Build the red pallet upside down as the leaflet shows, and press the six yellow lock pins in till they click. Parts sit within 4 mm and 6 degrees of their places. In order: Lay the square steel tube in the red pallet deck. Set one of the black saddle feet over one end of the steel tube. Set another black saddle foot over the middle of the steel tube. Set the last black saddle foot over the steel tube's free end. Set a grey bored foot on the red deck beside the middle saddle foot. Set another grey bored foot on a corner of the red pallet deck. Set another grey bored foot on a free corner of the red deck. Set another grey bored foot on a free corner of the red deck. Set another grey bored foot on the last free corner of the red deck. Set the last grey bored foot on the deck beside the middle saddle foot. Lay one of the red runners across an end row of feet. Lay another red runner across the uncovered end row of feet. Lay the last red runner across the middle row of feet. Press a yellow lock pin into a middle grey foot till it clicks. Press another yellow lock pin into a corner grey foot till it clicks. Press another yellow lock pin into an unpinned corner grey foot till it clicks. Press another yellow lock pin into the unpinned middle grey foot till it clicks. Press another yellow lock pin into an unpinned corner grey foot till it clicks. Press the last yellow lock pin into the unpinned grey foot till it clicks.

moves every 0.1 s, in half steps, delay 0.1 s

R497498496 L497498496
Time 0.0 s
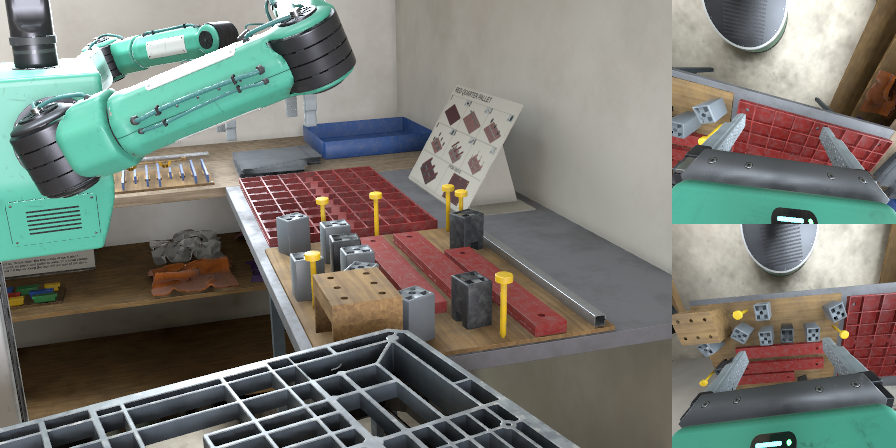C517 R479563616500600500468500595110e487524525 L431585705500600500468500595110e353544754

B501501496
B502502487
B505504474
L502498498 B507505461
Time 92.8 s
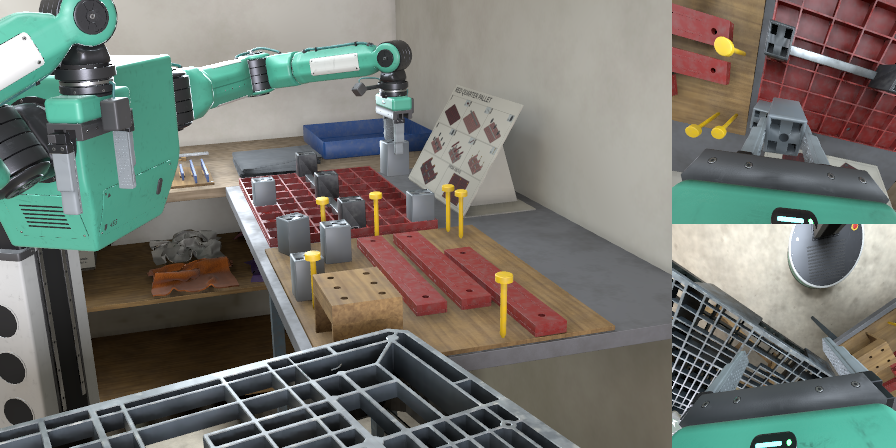C517 R422563487499600500530500596110e353549440 L528601716500600499471500596047e442556752

L501512605500506498500
L501516605502506498500
L501520605502506500500
L502524601502506500500
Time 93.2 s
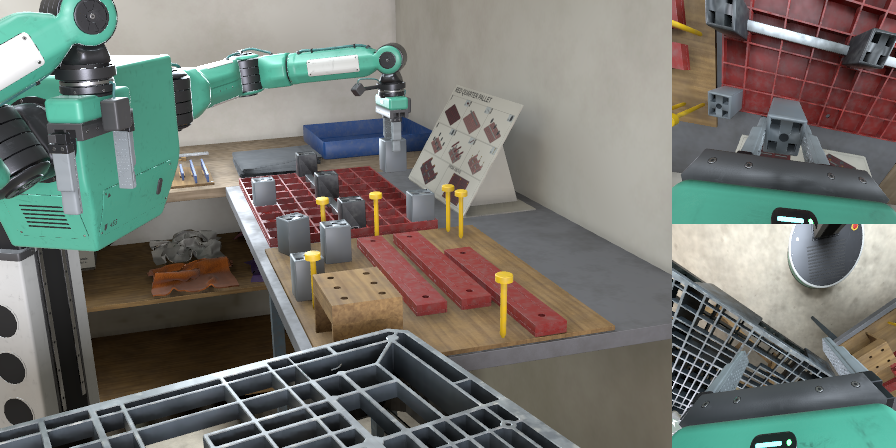C517 R422563487499600500530500596110e353549440 L529605739500600499475501597047e437556754

L502532599500504500500
L502544589500504500500
L500554575
L500550547
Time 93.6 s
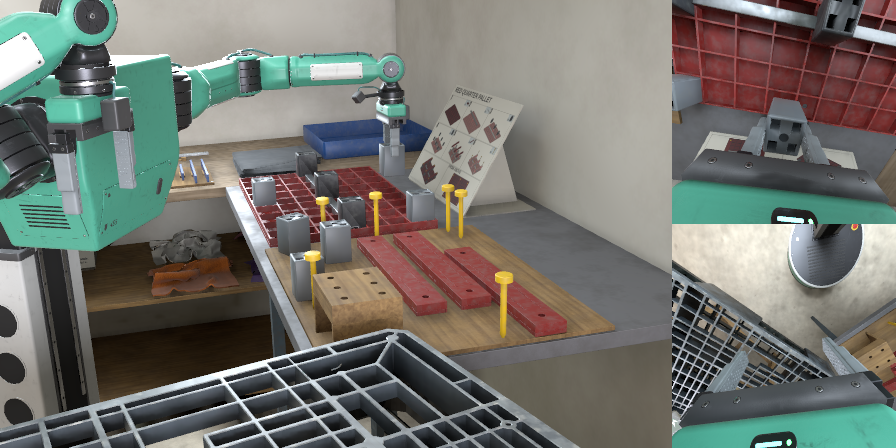C517 R422563487499600500530500596110e353549440 L530615759499600499478501598047e437557753

L499540520502500498500
L497520505
hold
L498496498
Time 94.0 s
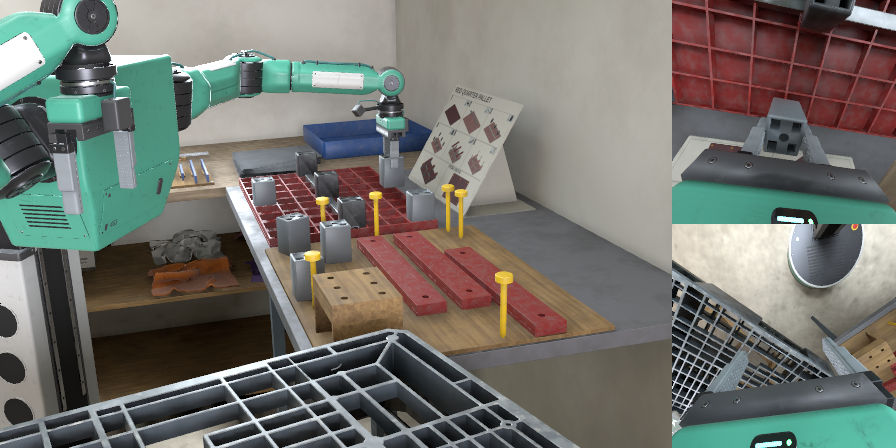C517 R422563487499600500530500596110e353549440 L530621762500600500478500598047e437557753

hold
hold
B497505500
B491514500
B485525500
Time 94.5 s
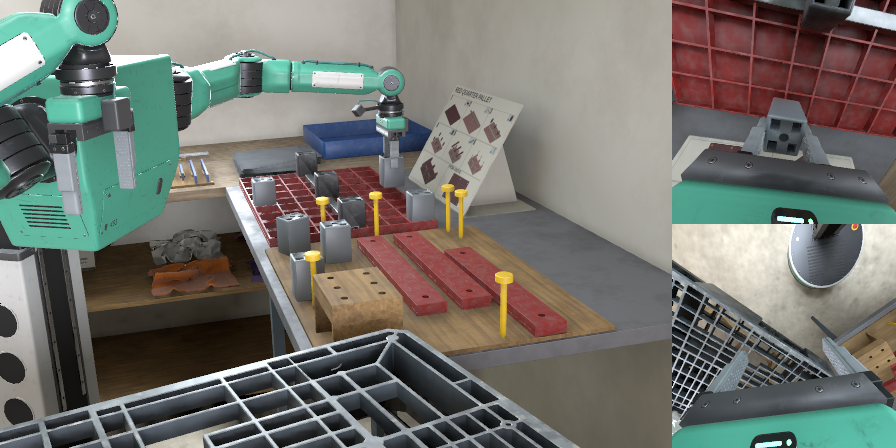C517 R422563487499600500529500596110e352549443 L530620763500600500478500598047e436557756

B480534500
B475542500
B471548500
B469552499
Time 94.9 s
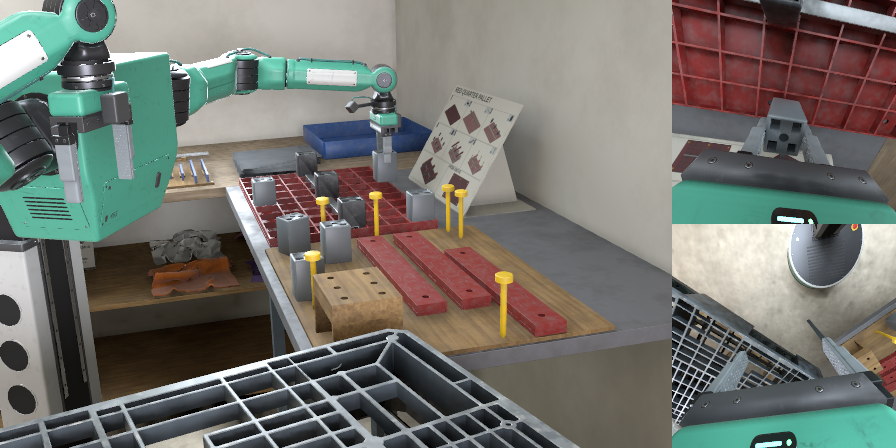C517 R417563506500600500529500596110e347549463 L525621782500600500478500598047e431557776

B468554499
B467556500
B468553500
B470550500
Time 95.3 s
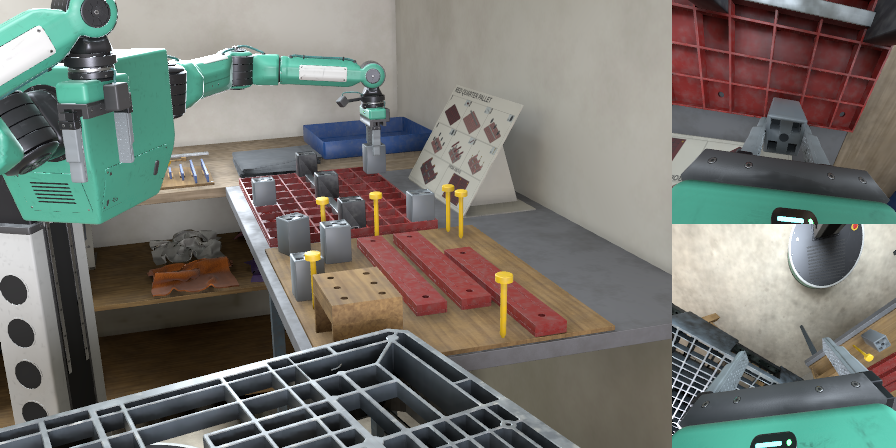C517 R410563534499600500530500596110e340549490 L519621809500600500478500598047e425557803

B473545500
B477538500
B482530500
B488521500
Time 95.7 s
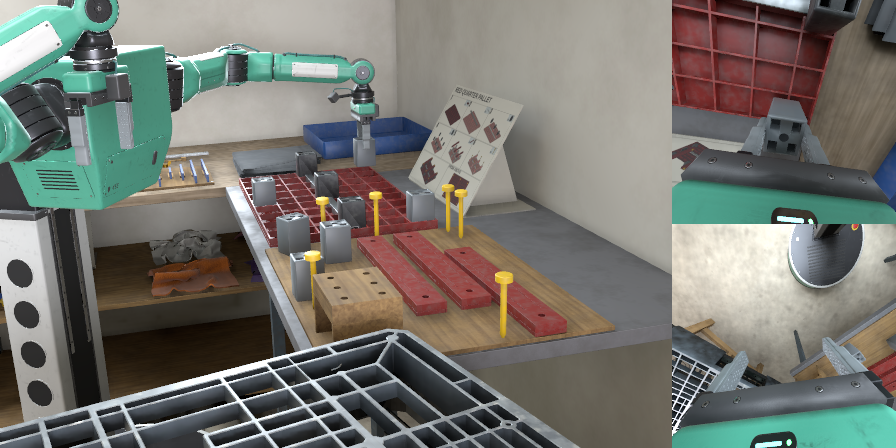C517 R405563555499600500530501595110e335549510 L513621830500600499479501598047e420557823

B494510500
hold
hold
hold
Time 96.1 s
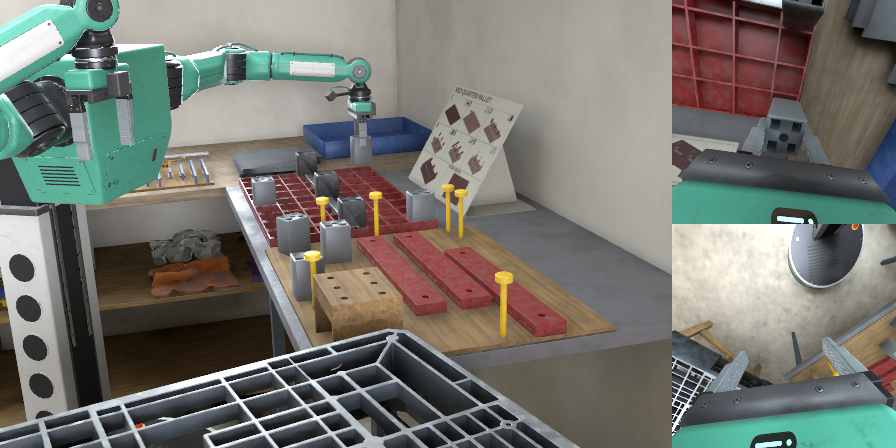C517 R404563559499600500530500595110e335549512 L513621834500600500479500598047e419557826

hold
hold
hold
hold
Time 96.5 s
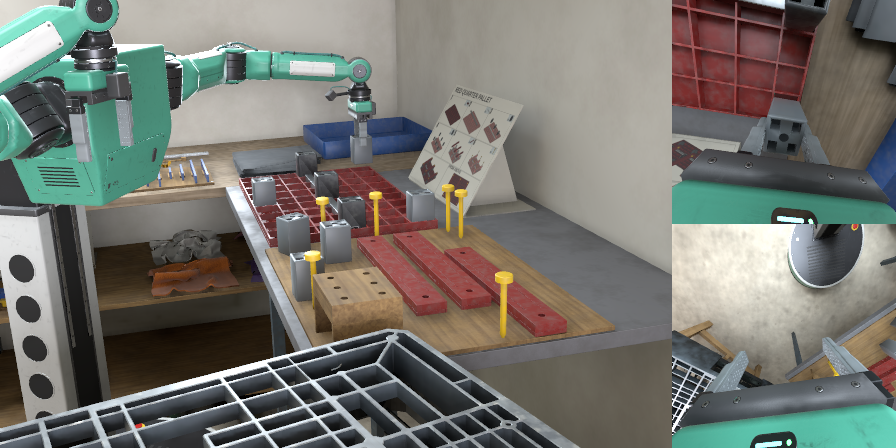C517 R404563559499600500530500596110e335548512 L512621834500600500478501598047e419557826

hold
hold
L498498498498500500500
L498510498492500503500
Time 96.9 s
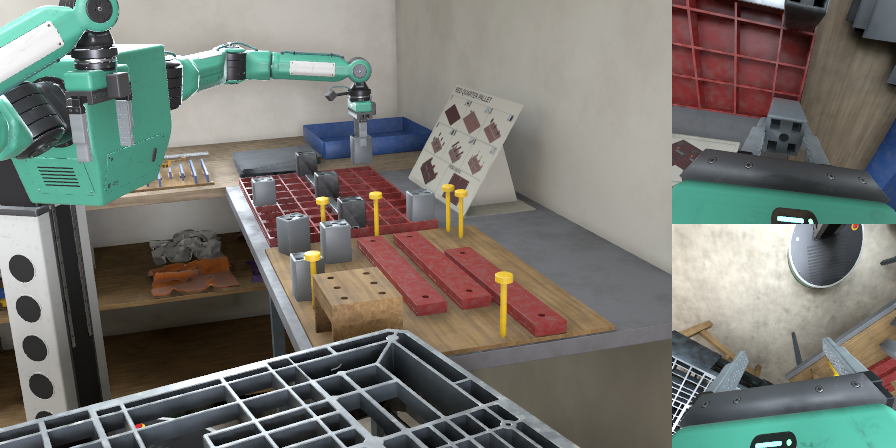C517 R404563559499600500530500595110e335548512 L513621834500600499479501598047e419557826

L498522498487500504500
L498520498490500504500
L498512500
L501504504
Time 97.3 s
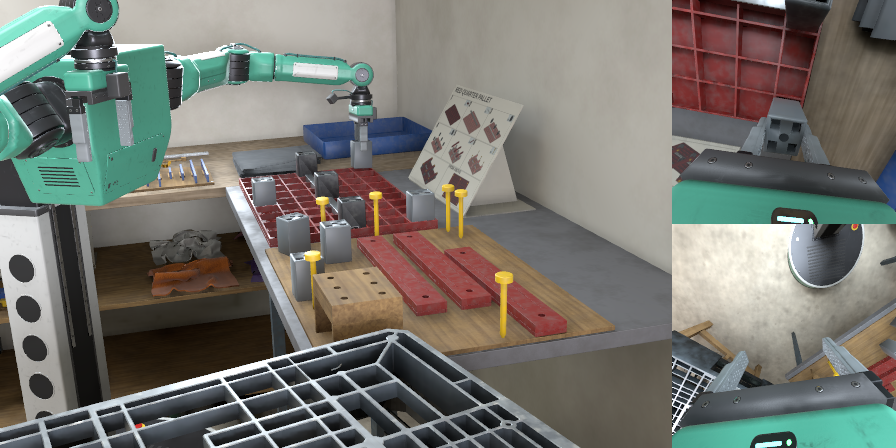C517 R404563559499600500530500595110e335549512 L513625834497600493479507597047e422557825

L501500508
L498502502506500497500
L497506496511500494500
L497510492509500494500
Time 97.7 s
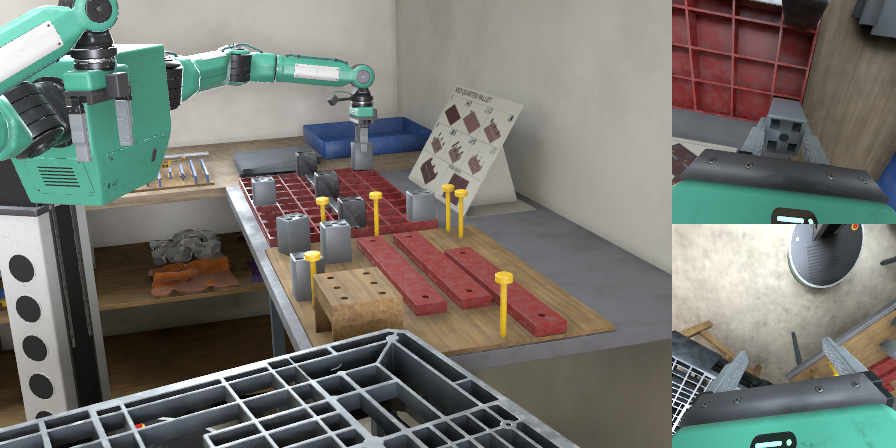C517 R404563559500600500530500595110e335548512 L513626835498600496478504598047e421557825

L497514492505500495500
L497514494504500497500
L497510496
L498504498
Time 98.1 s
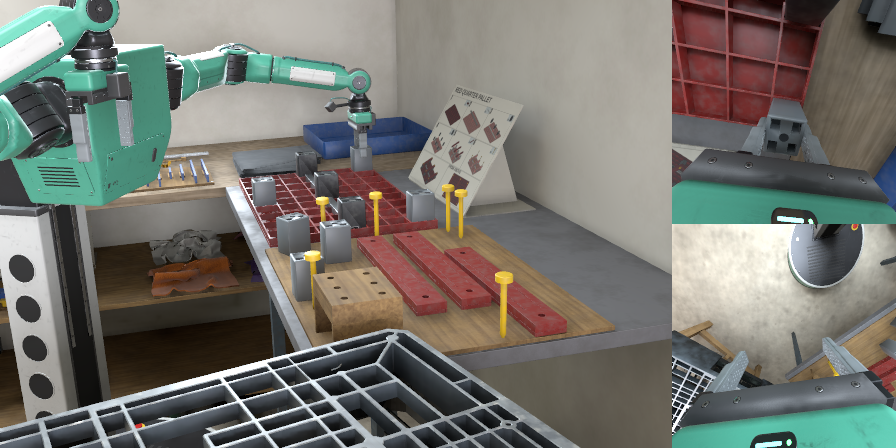C517 R404563559499600500530500595110e335548512 L512629834501600500478500598047e420557825

hold
hold
L498500498500500498512
hold
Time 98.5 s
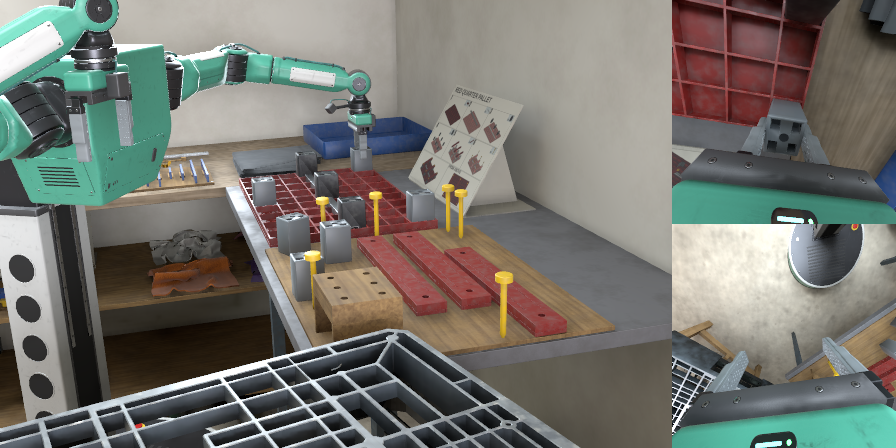C517 R404563559499600500530500595110e335548512 L512630834501600500478500598049e420557825

L496498499500500500500
hold
L498492500
L498474500
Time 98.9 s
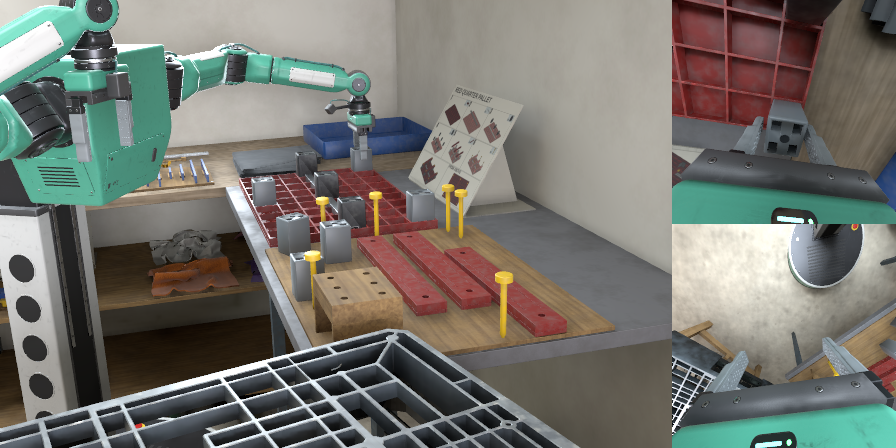C517 R404563559499600500530500595110e335549512 L512630833501600500478500598059e420557825

L497454496
L495440485
L493436469500502500500
L490446439500510500500
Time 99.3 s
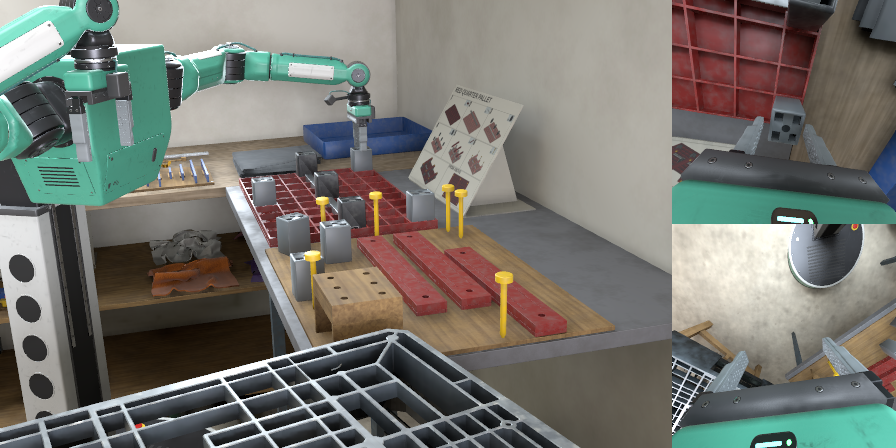C517 R404563559499600500530500595110e335548512 L512620831501600500478500598059e417556826

L487458411500516500511
L485470397500520500500
L483478395500522500500
L482484393500522500500
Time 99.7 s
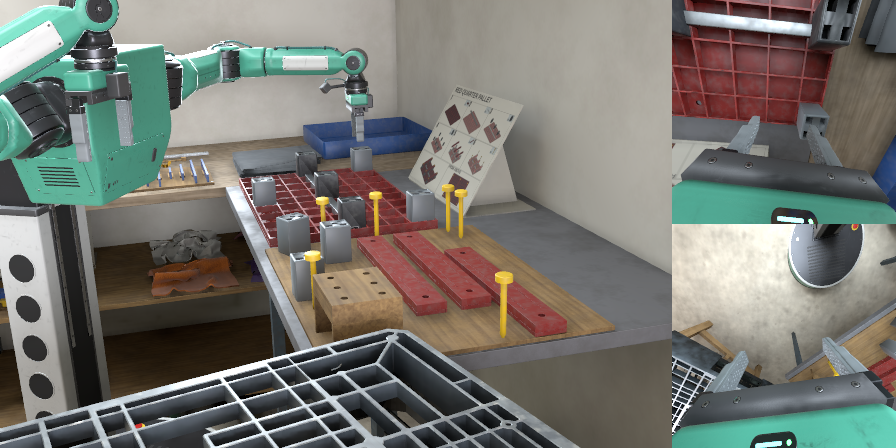C517 R404563559499600500530500595110e335548512 L509612812501600500491500600070e416556827

L482488393498520502500
L482492391498520502500
L484492391498520500500
L482494393498520500500
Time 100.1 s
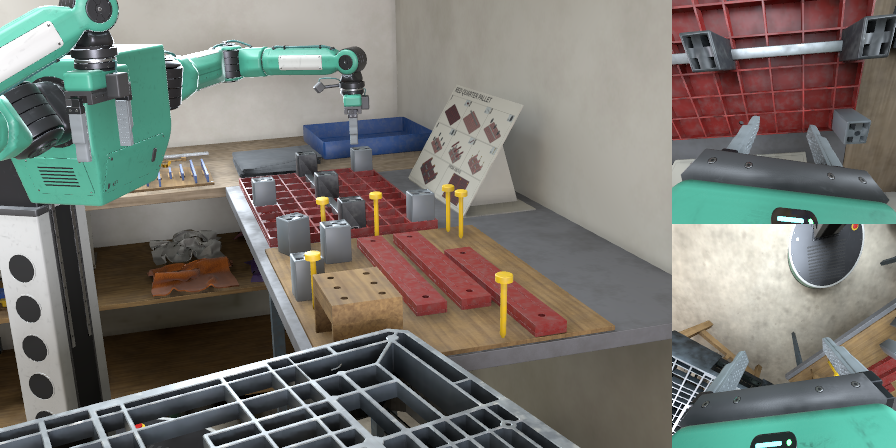C517 R404563559499600500530500595110e335548512 L506610789501600500506500600070e420556825

L482494393500522500500
L482496393500522500500
L484496393498520500500
L484494393498520500500e559504476
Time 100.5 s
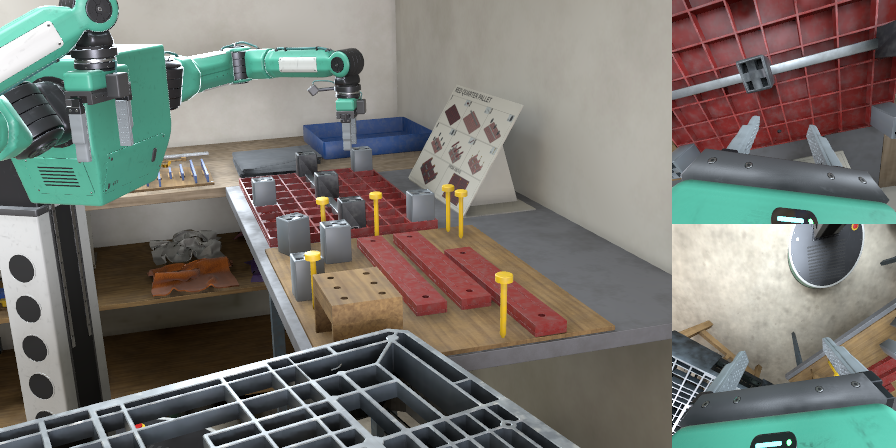C517 R404563559499600500530500595110e335548512 L502609765501600500522500598070e429558822

L482494393500520500500e562500472
L482496393500522500500e567502465
L482496393498522502500e570504460
L485494395498520502500
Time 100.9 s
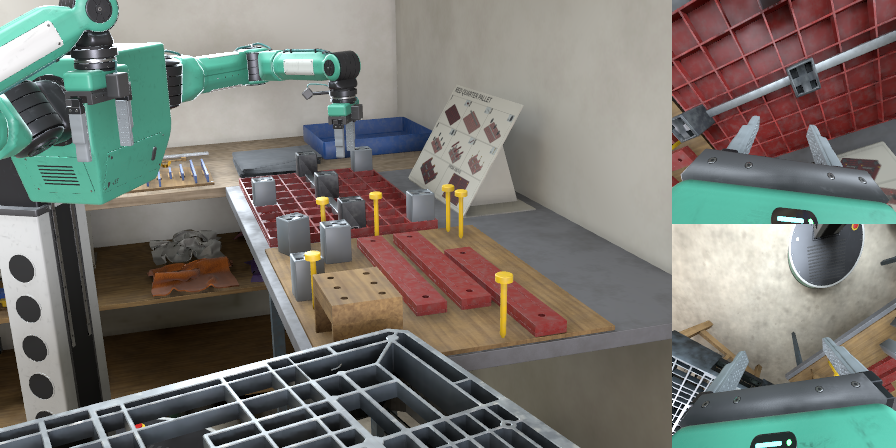C517 R404563559499600500530500595110e335548512 L499608742501600500538500593070e443558815

L485494395500520500500
L483496395500520500500
L482496393498520500500
L483494395498522500500e570498432
